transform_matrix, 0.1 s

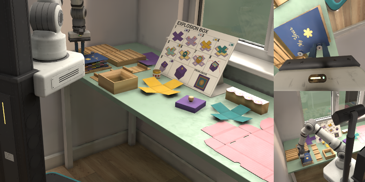R 522 186 46, 0 0 -100, -75 66 0, 19. Base. Camera -1118 -1030 713, 81 43 -40, 47 -88 3
matrix: -0.663 -0.749 0.000 0.522 -0.749 0.663 0.003 0.186 -0.002 0.002 -1.000 0.046; gripper: 0.019
base: 0.000 0.000 0.000

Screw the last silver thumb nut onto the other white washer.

matrix: -0.783 -0.622 0.001 0.521 -0.622 0.783 0.003 0.187 -0.003 0.001 -1.000 0.046; gripper: 0.000
